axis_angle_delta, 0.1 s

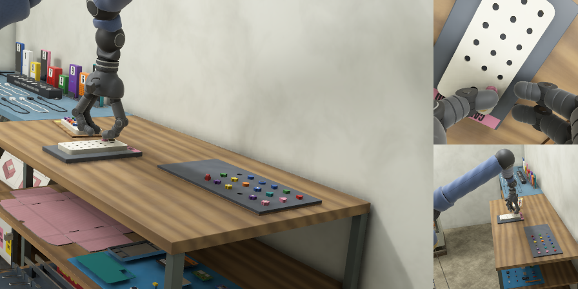R 724 -537 40, 5 6 -100, 55 83 8, 17, tips 0 -21 163, 15 19 161, -15 18 160. Base. Camera -1002 -502 429, 95 -20 -22, -18 -98 9

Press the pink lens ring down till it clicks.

position: -1.2 -1.6 1.7; rotation: 0.59 0.30 -0.75 0.7; gripper: 2.1; thumb: 0.0 -0.4 0.3; index: 0.0 0.0 0.0; middle: 0.0 0.0 0.0
